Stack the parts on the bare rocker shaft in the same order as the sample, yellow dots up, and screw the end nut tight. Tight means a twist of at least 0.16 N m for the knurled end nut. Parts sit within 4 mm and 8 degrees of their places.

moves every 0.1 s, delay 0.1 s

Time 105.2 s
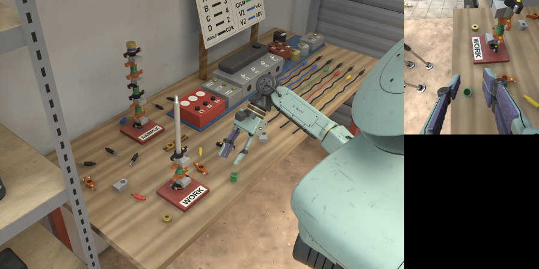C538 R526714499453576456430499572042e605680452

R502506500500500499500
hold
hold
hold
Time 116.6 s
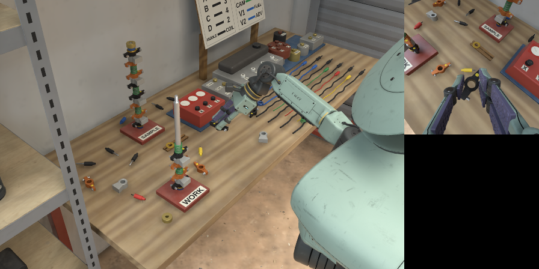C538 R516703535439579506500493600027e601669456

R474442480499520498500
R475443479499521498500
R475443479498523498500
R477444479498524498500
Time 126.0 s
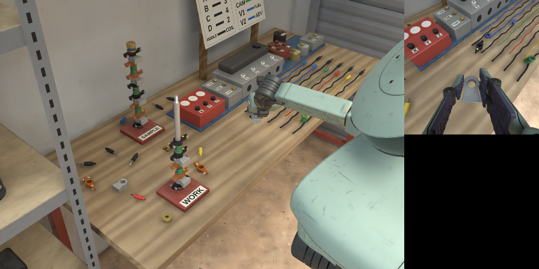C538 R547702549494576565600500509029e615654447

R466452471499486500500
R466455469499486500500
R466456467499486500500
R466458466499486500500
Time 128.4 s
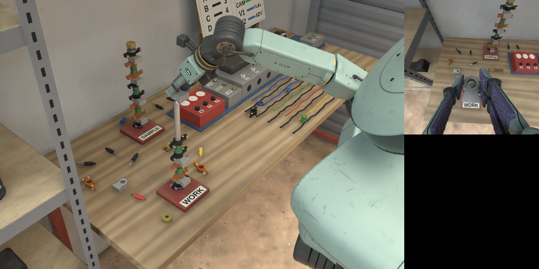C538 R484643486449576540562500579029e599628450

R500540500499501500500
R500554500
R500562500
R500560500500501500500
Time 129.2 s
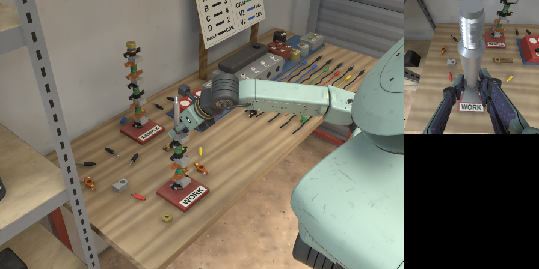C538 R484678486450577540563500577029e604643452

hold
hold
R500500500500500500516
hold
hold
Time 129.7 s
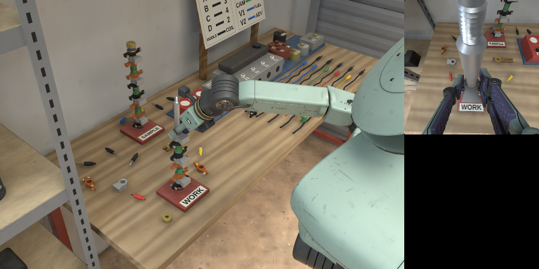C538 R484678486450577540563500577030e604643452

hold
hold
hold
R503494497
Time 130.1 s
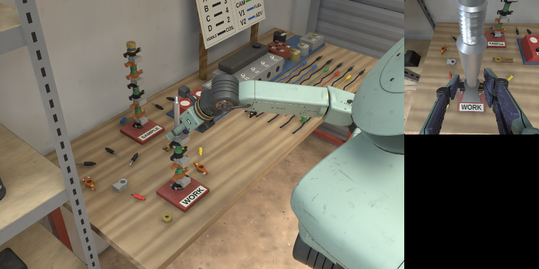C538 R484678486450577540563501577045e604643453

R509484492
R522483486501498500500
R538493479501494500500
R544514487501490500500
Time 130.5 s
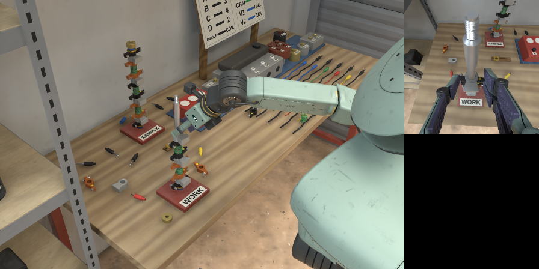C538 R490673482449576540562500579045e608641450

R539533506502487500500
R527546526502487500500
R517551538502490499500
R507550542502493499500
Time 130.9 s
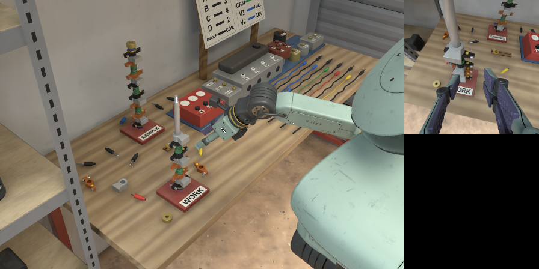C538 R504686486443575533548498588045e624656440

R499549543502494498500
R494551542501494498500
R490552538501493498500
R490548530501493498500
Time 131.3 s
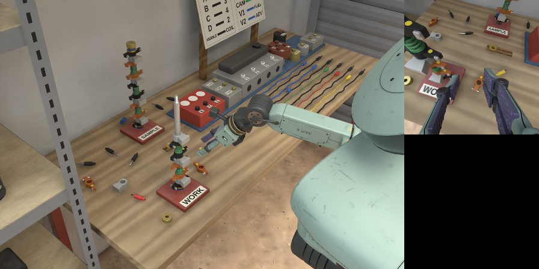C538 R504707503441576529539495592045e620669443

R492541521502493498500
R496525511502496499500
R499511503
R500502501
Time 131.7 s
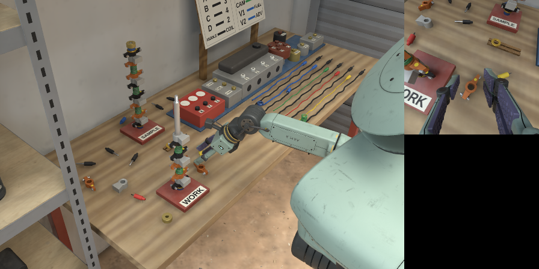C538 R501722511441577525531493595045e614677447

R499500500500500500500
hold
hold
R500512500500500500497
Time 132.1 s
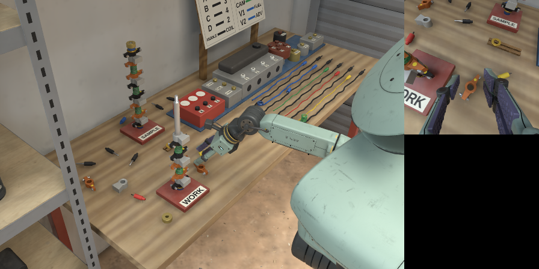C538 R501722511441576525531493595045e614678447

R500524500
R500527500
R500519501
R500510500
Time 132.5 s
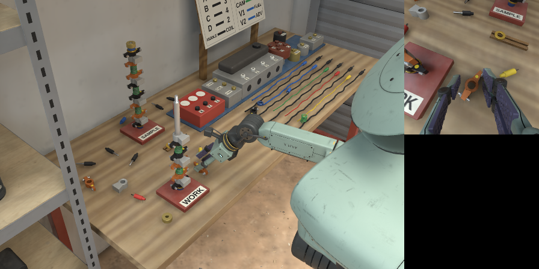C538 R501730511441576525531493595042e613681446

hold
hold
hold
R500499500500500500482
hold
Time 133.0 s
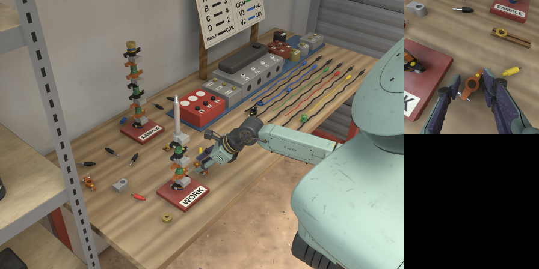C538 R501732511441576525531493595042e613683446

hold
hold
hold
hold
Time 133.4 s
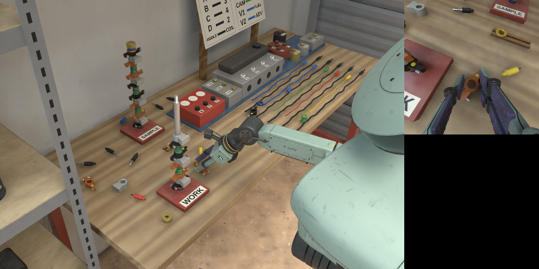C538 R501731511441576525531493595027e613682446

R500498500
R501486500500501500495
R501470499500503500500
R504452493500509500500
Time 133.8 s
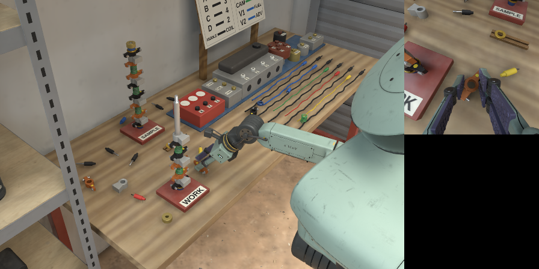C538 R501728511441576526532493595027e613682446

R507443485499515500500
R510438480499519499500e512465496
R510438478499520499500e508462497
R509438478499521499500
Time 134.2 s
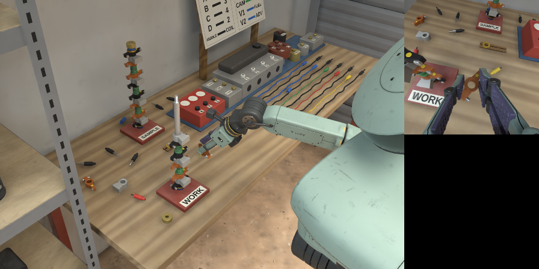C538 R504705504448577537551493586027e617669446

R507438478499521499500
R504437479499521499500
R500436481500522500500
R494435482500523500500
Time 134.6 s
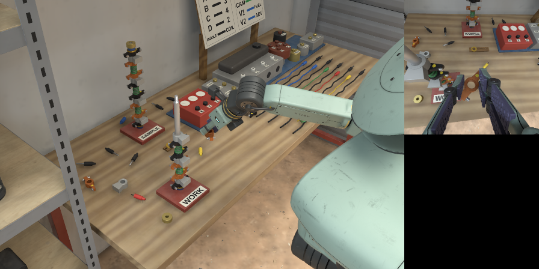C538 R507679496462578550574493567027e617651445

R489435483500523500500
R481438485500523500500e452453511
R472440486500524500500e440457513
R462448489501524500500e427466515
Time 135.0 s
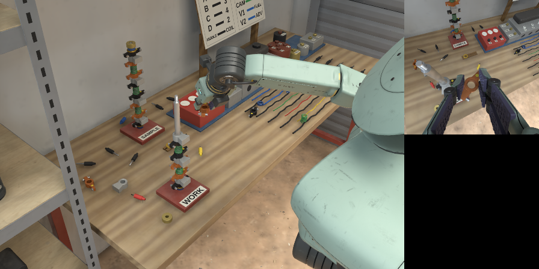C538 R501653489480578560592494539027e604629448

R456455491502524500500e421468510
R461471494502521500500e432475503
R472487497502517500500
R486497500
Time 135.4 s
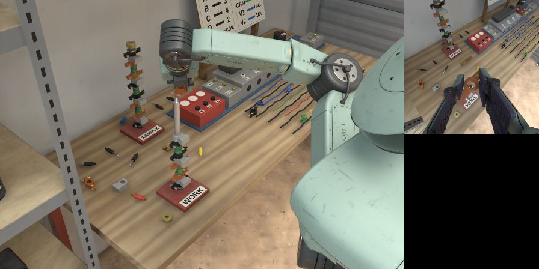C538 R485638486500577564599493508027e575616452

R495499500501503501500
hold
hold
R500511501
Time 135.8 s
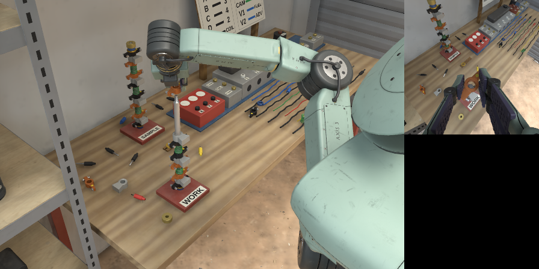C538 R483637486503576565600494503027e569614451

R501523501499500499500
R501528501
R500527500
R500534500500504500500
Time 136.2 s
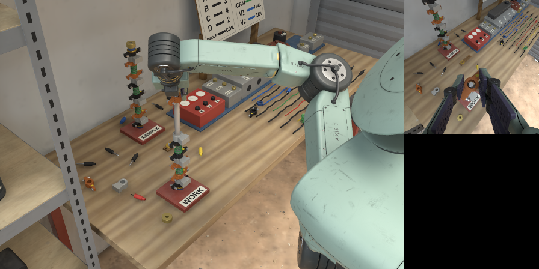C538 R483646486504576564600493503027e569617453

R500544500500509500500
R500551500500512500500
R500548500500511500500
R500536500500507500500
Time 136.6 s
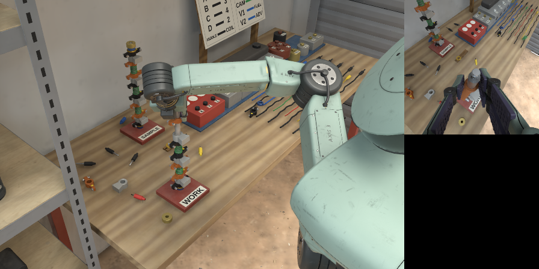C538 R483664486512576564599493490027e567622456

R500523500
R500510500
hold
R501500500
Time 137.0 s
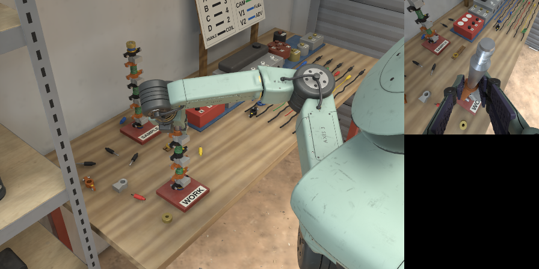C538 R483673486514576563599493486027e564626458

hold
R500500500500500500515
hold
hold
hold
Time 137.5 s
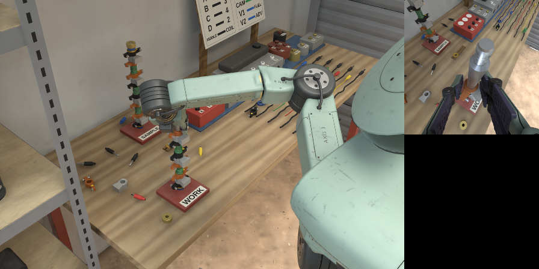C538 R483673486514576563599493486035e564626458

R500498498
R499489492
R500481484
R509483474
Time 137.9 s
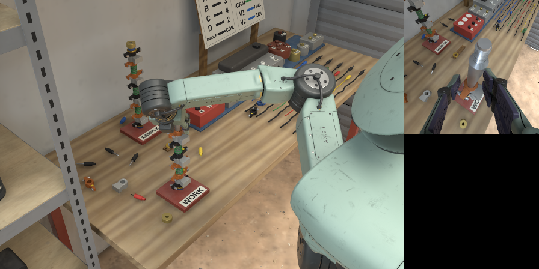C538 R483671485514576563599493486042e564625457

R522492471500498500500e519497498
R540502487500497501500
R555509507500496501500
R563513522500496500500
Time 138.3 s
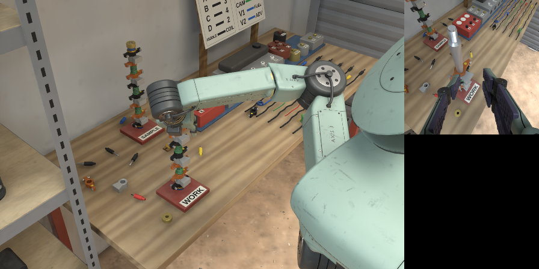C538 R491667476512576564599494489042e572624456

R562513526500496500500
R558514529500496500500
R556515532500496500500
R555517536500497500500
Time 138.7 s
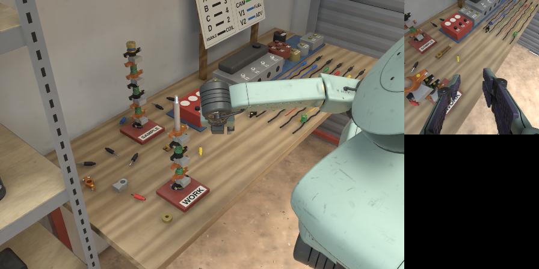C538 R516672485507576565600495495042e602631450

R553517538500497501500
R551518540
R549518543501498501500
R545519543
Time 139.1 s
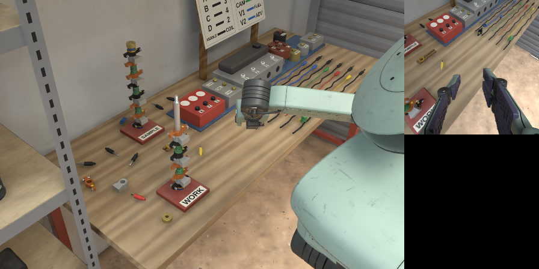C538 R538679501504576565600496499042e623642438

R545520546500499500500
R542520547
R540521549500500501500
R538522550501501501500
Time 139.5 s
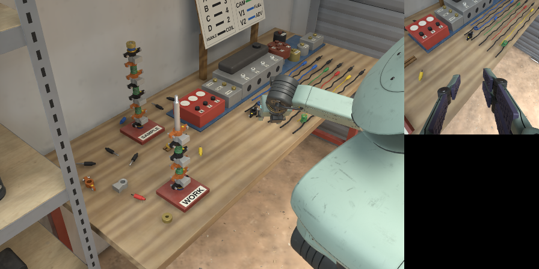C538 R557687519502576564600496501042e631650432

R537522551501502501500
R535522553500503501500
R534522553500504501500
R533522553500505500500
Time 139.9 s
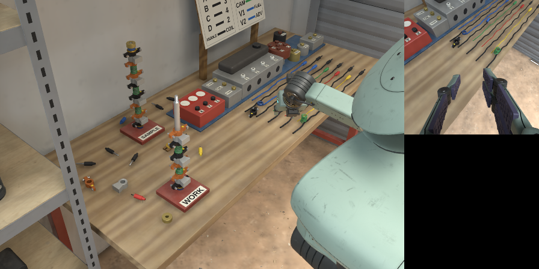C538 R572696540503577564600498499042e631658433

R532522553501506500500
R531522553501507501500
R531523553501508501500
R531522550501509501500
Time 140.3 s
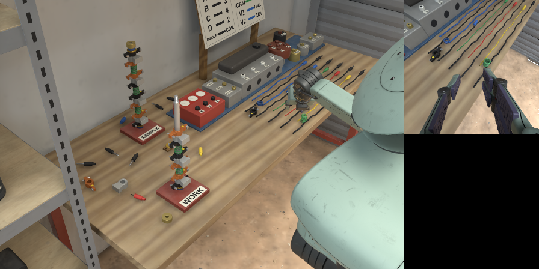C538 R587706562507577563600499491042e622663442

R531523548501509501500
R525521536501508500500
R516519522501506500500
R507510511501504500500
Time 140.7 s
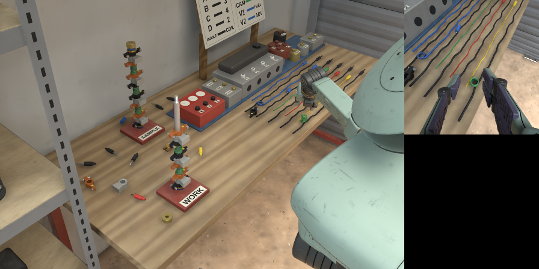C538 R600716580513577562598500480042e607667453

hold
R497499501
hold
hold
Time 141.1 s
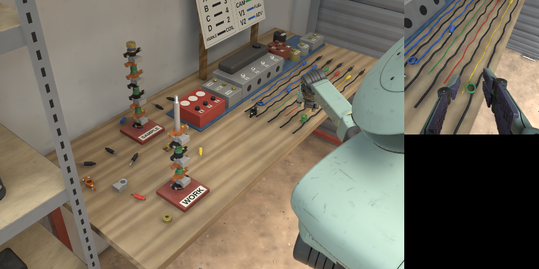C538 R602718583515577562597500477042e603669455

hold
R499518500501500500496
R499534500
R499536500
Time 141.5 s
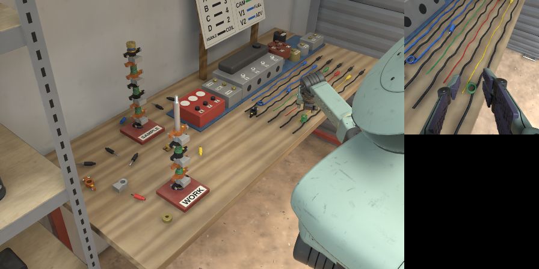C538 R601723583515576563597500477040e603670455

R499520501
R499509500
hold
hold
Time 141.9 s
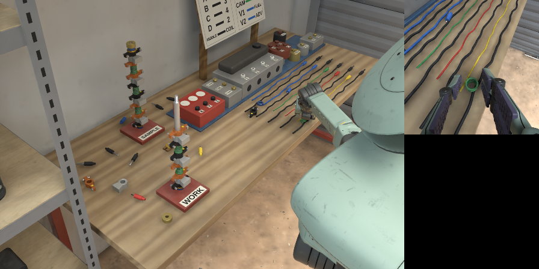C538 R601731583515576563597500477038e601675455

hold
R500499500500500500481
hold
R500500500
hold
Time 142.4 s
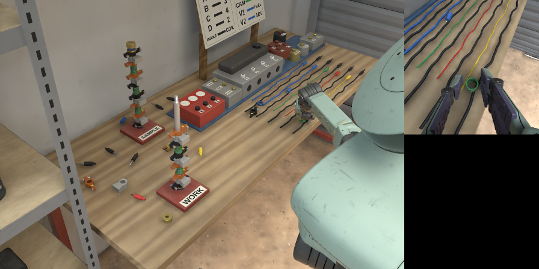C538 R601731583515576563597500477030e601675455

hold
hold
R500498500
R499486500500499500496
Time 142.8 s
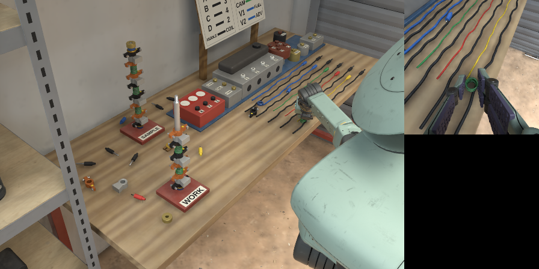C538 R601731583515576563597500477022e601675455

R497472497500497500500
R485460489499489500500
R472457479499481500500
R462460472499478500500
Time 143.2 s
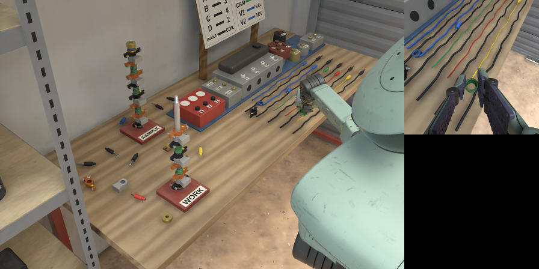C538 R597719580509576564599500486021e606671453

R458463468500477501500
R456465468499478501500
R456466467499479500500
R456466467499479500500
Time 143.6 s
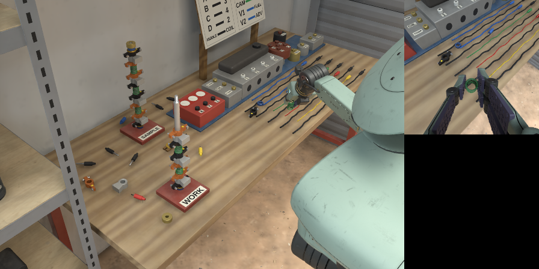C538 R580703568489576564599500517021e618666445

R457467466499479501500
R456466465499480501500
R456466465499480500500
R456467465499481500500
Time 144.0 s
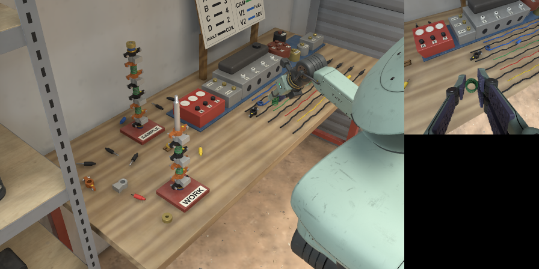C538 R563690554473577558590500543021e623661441

R456466465499481500500
R457467466500482501500
R457467465500482501500
R458469464499482500500
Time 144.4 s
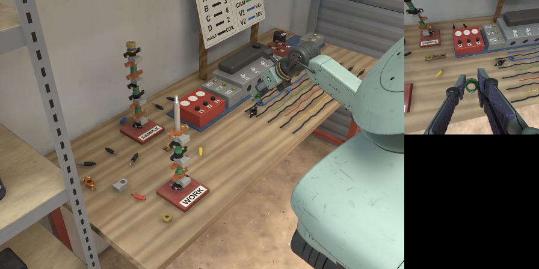C538 R545676540459577549577500564021e623656441

R456467464499482500500
R457468464499483500500
R457469464500484501500
R457469463500484501500
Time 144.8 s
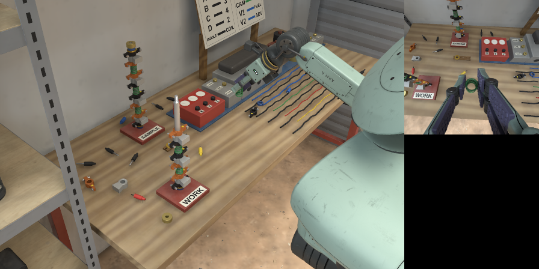C538 R528663525449577538559500581021e620651443

R457469463500484500500
R456470462499484500500
R457472463499485500500
R456472461500485501500
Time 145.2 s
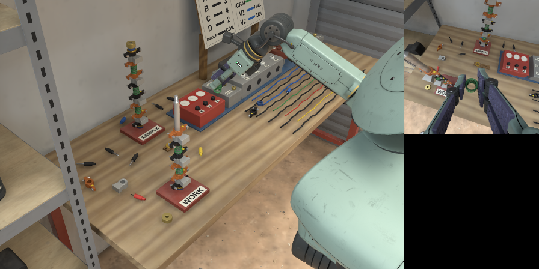C538 R510650509441577525540500592021e613645447

R457473462500485501500
R457475461500484500500
R458477462500483500500
R467485471500484500500
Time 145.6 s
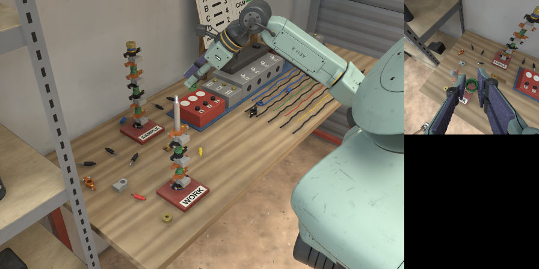C538 R492639493437577512518500598021e603639452

R478493482499486501500
R490498491499491501500
R497500497
hold
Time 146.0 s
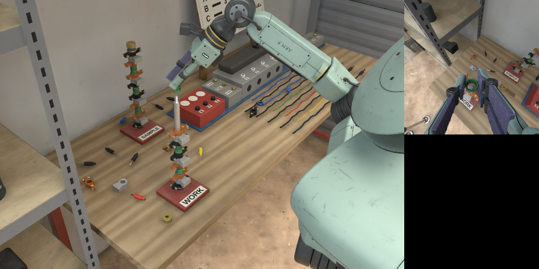C538 R484637487436577501502500600021e594637456

hold
R499512500
R498524500
R498528500
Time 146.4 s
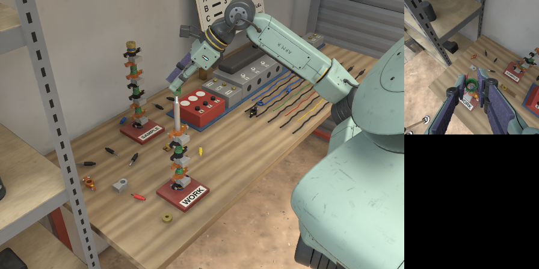C538 R484640486436577501502500600021e594638456

R499527500
R500531500
R501537500
R500540500
